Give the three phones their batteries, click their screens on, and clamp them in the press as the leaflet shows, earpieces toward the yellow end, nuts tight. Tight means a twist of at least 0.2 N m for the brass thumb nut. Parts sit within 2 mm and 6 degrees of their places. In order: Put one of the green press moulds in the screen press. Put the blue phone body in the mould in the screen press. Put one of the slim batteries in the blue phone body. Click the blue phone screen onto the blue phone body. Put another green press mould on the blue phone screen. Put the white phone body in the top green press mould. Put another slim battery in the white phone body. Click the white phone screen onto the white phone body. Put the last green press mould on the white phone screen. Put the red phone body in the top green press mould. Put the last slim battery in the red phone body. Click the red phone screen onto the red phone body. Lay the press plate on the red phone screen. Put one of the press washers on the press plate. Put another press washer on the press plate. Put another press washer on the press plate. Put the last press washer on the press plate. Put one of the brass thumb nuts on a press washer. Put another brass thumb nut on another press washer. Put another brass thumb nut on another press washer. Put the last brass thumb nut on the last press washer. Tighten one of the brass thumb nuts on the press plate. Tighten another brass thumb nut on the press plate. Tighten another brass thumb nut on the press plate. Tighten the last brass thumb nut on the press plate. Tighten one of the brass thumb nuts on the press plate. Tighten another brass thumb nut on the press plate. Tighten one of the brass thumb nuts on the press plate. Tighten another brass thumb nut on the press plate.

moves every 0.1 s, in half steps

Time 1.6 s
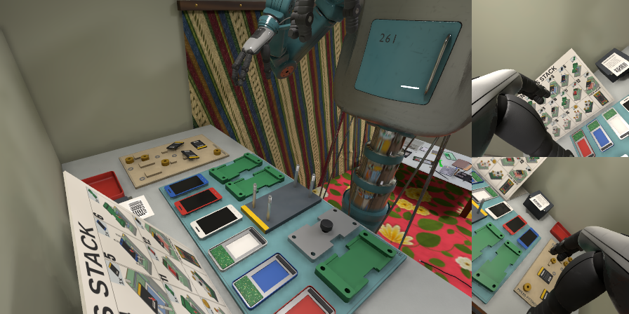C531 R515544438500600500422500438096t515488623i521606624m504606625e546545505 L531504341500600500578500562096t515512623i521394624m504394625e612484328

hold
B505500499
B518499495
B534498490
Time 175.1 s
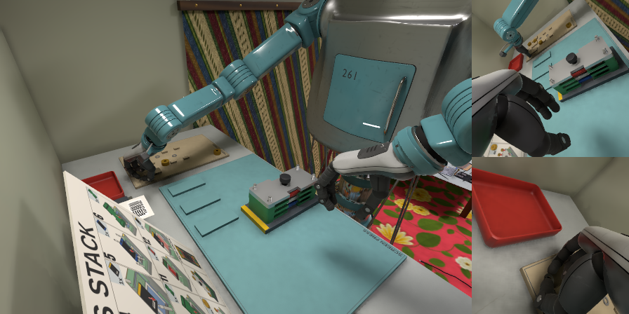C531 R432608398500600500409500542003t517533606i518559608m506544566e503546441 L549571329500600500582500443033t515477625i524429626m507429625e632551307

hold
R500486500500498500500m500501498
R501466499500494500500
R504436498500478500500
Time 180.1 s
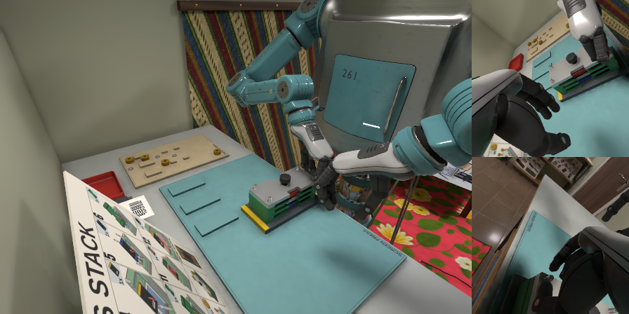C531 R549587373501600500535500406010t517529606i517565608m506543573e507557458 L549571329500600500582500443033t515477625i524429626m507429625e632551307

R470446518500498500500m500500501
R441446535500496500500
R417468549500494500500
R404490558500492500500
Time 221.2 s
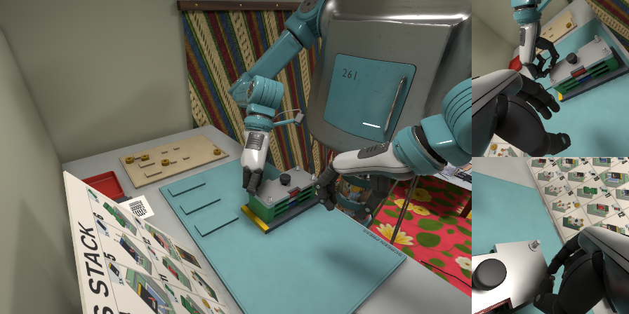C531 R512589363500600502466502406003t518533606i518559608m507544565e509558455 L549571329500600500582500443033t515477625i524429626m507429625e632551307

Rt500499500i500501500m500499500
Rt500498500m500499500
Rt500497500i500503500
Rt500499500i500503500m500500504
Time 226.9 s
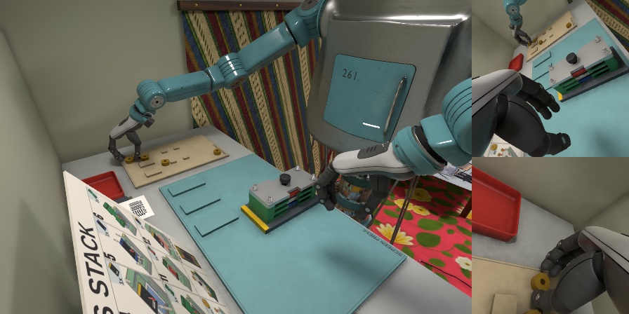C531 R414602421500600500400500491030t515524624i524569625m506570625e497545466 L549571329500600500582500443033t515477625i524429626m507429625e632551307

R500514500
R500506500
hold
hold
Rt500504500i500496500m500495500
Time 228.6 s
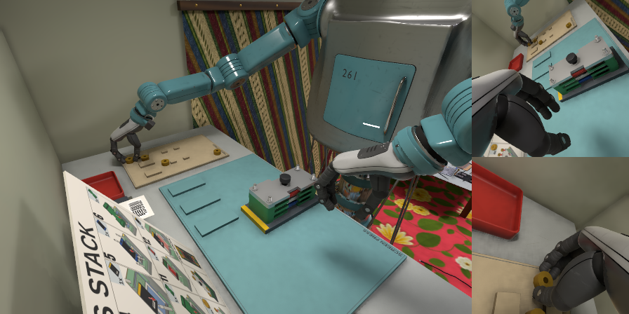C531 R414603421500600500400500491019t515529624i524564625m506564625e498545465 L549571329500600500582500443033t515477625i524429626m507429625e632551307

Rt501508498i499495499m500495499
hold
hold
R500482500500498500500
R504460498500494500500
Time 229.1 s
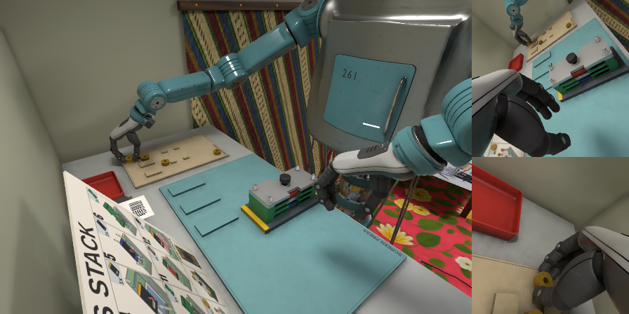C531 R414601421500600500400500490019t515529624i524563625m506564625e498545466 L549571329500600500582500443033t515477625i524429626m507429625e632551307

R513430495500482500500
R529412489500468500500
R556410480500458500500
R581422471500454497500t501510498m500495498e504484563
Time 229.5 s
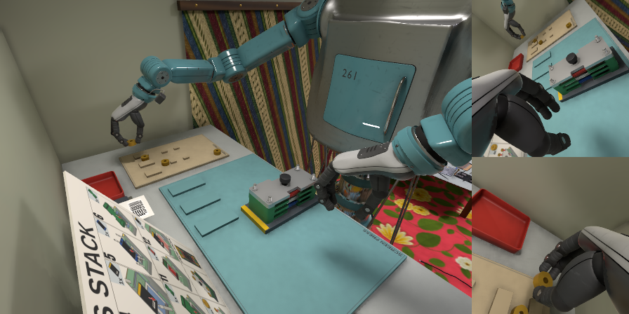C531 R423583418499600500406499467019t515529624i524563625m506564625e497543476 L549571329500600500582500443033t515477625i524429626m507429625e632551307

R597446464500454497500t501512497i499494498m500494497e508488556
R608470458501454499500e514498547
R615488456501454499500
R617498455500454497500
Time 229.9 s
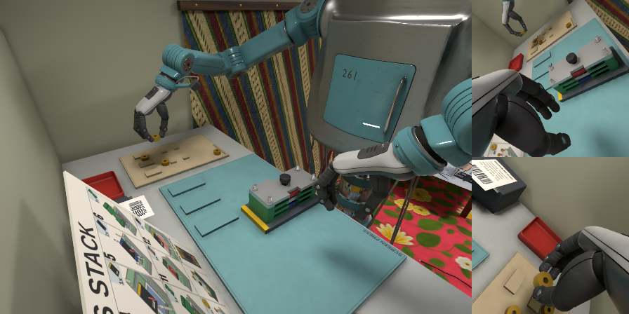C531 R446577410499600501422500438018t515530624i524563625m506563625e499542487 L549571329500600500582500443033t515477625i524429626m507429625e632551307

R615500456500452497500
R617500458499452499500
R618502456499454499500
R617502455500454497500
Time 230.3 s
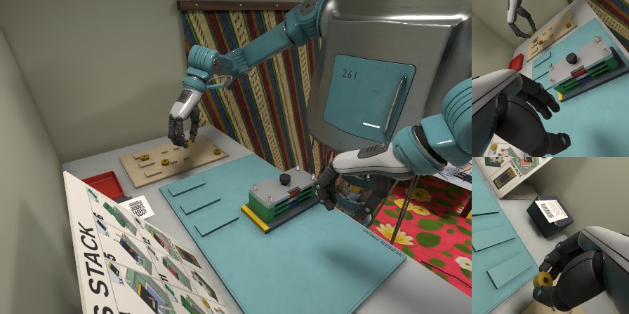C531 R470578401499600500447500415018t515529624i524563625m506563625e502543490 L549571329500600500582500443033t515477625i524429626m507429625e632551307

R617500455500454497500
R617500455500454497500
R617502455501454499500
R617500455500454500500
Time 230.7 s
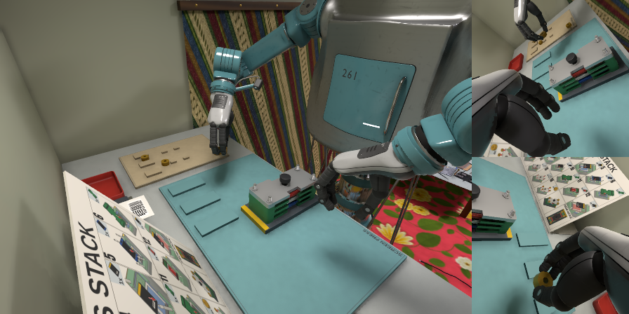C531 R495578392499600501478500402018t515529624i524563625m506563625e503547486 L549571329500600500582500443033t515477625i524429626m507429625e632551307

R615498456499454499500
R614500458500454497500
R614500458501454499500
R615500456500454500500
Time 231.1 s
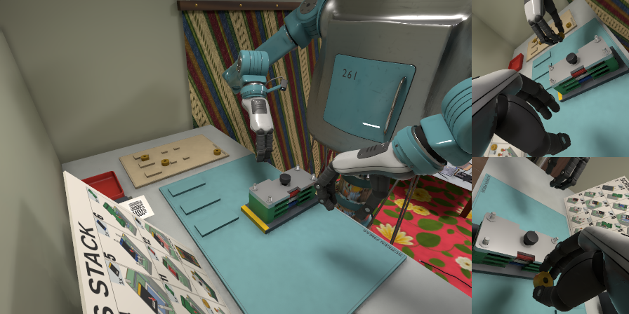C531 R520578383499600501512501401018t515529624i524563625m506563625e503551476 L549571329500600500582500443033t515477625i524429626m507429625e631551307

R615498456499454499500
R611500458499456499500
R599502463499460499500
R582506469501466499500
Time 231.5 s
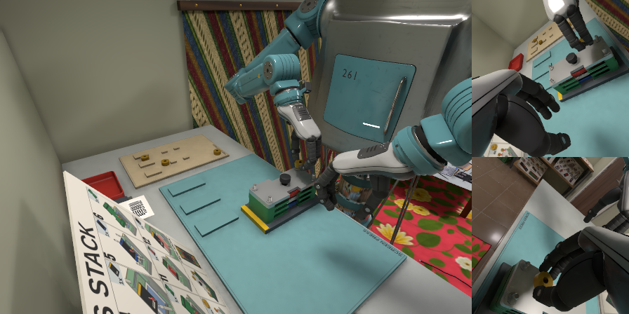C531 R543578375500600500542500409018t515529624i524563625m506563625e506556460 L549571329500600500582500443033t515477625i524429626m507429625e631551307

R556512480501476499500
R531518487500486500500
R513512495499494499500
R503504500
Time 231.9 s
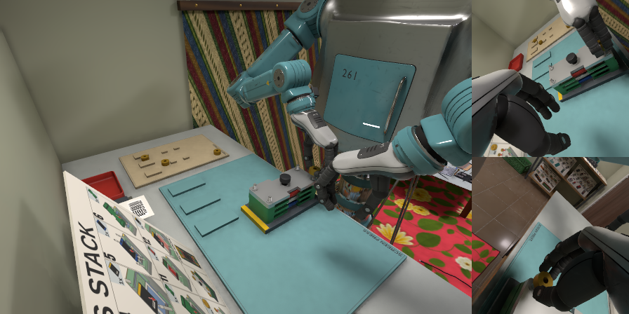C531 R549581373500600500550500413018t515529624i524563625m506563625e508557454 L549571329500600500582500443033t515477625i524429626m507429625e632551307

hold
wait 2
R500502500501500501500
R500502500504500501500
R501502499
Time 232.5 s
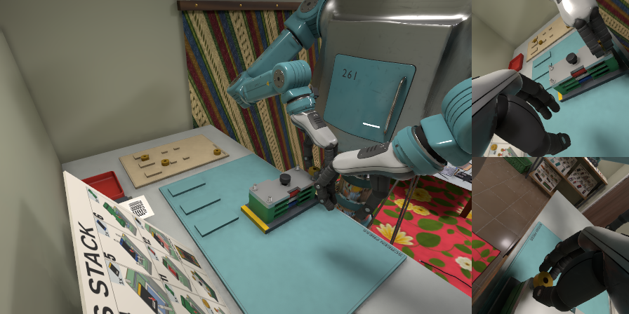C531 R549581373500600501550501413018t515529624i524563625m506563625e508557454 L549571329500600500582500443033t515477625i524429626m507429625e632551307

hold
R500504500
R500506500
R500508500
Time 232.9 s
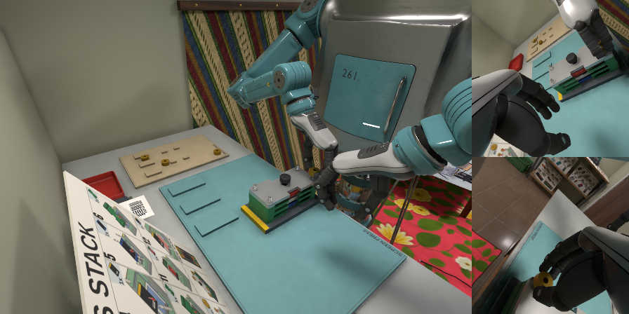C531 R549582373500600502550502413018t515529624i524563625m506563625e508557454 L549571329500600500582500443033t515477625i524429626m507429625e632551307

R500508500
R500510500
R500508500
R500504500
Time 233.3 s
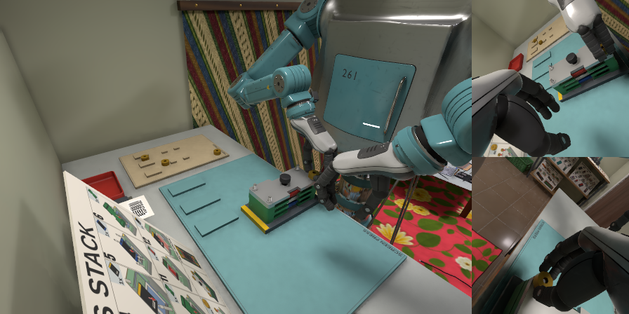C531 R549584373500600502550502413018t515529624i524563625m506563625e509558455 L549571329500600500582500443033t515477625i524429626m507429625e632551307

hold
hold
R500500500500522500500
R500500500500542500500t501509498i499496499m500496499
R500500500500534500500t501503500i500499500m500499500
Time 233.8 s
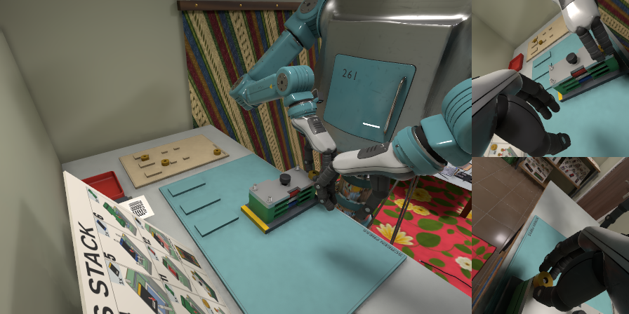C531 R549584373500600502537502407018t515529624i524563625m506563625e511560456 L549571329500600500582500443033t515477625i524429626m507429625e632551307

Rt500499500i500501500m500501500
Rt500499500i500501500
Rt501498500i500502500m500502500
Rt501498500i500503500m500502500
Rt501497500i500503500m500503500
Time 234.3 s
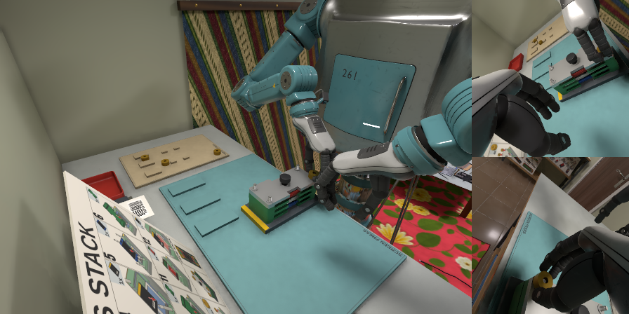C531 R549584373500600502531502405024t515527625i524565625m507566625e512561456 L549571329500600500582500443033t515477625i524429626m507429625e632551307

Rt500498500
Ri500502500
Rm500501500
Rt500499500i500502500m500502500
R500496500
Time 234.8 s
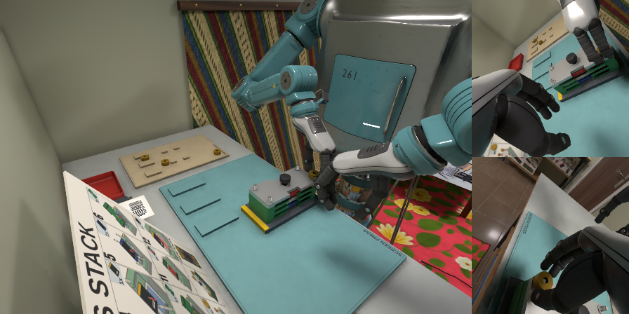C531 R549584373500600502531502405029t515525625i524569625m507569625e512561456 L549571329500600500582500443033t515477625i524429626m507429625e632551307

R497490500m500501500
R487478505500506500500
R471468514500514500500
R439474528500522500500
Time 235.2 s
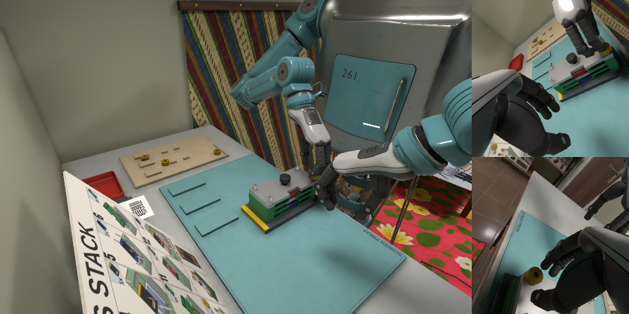C531 R544579375500600502525502403030t515524625i524569625m507570625e510559456 L549571329500600500582500443033t515477625i524429626m507429625e632551307

R407486540500526500500
R389496548500530500500
R385498552500532500500
R383500551499534501500
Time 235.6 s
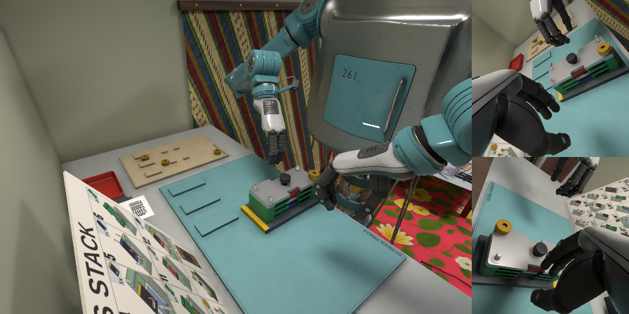C531 R521577385501600501502501400030t515524625i524569625m507570625e505554472 L549571329500600500582500443033t515477625i524429626m507429625e632551307

R383500551499534501500
R383502551500532500500
R383502551500532500500
R383500551501532501500
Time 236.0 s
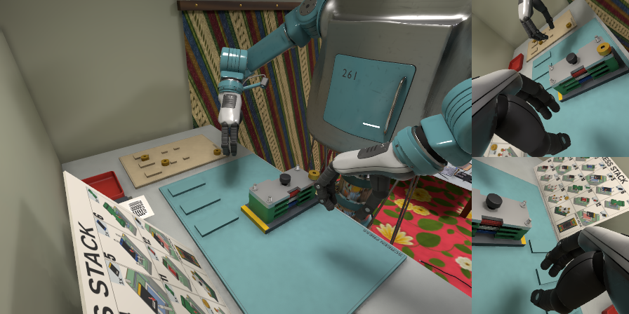C531 R496578395501600501478501402030t515524625i524569625m507570625e504547487 L549571329500600500582500443033t515477625i524429626m507429625e632551307

R383500551501534501500
R382500552499534501500
R383500551499532501500
R383500551500532503500
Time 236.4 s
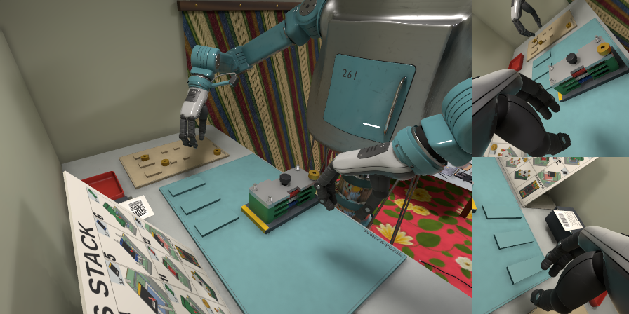C531 R471578406501600500456501410030t515524625i524569625m507570625e503542495 L549571329500600500582500443033t515477625i524429626m507429625e632551307

R383500551501534501500
R383500551500534500500
R383502551499532501500
R386514551500532503500
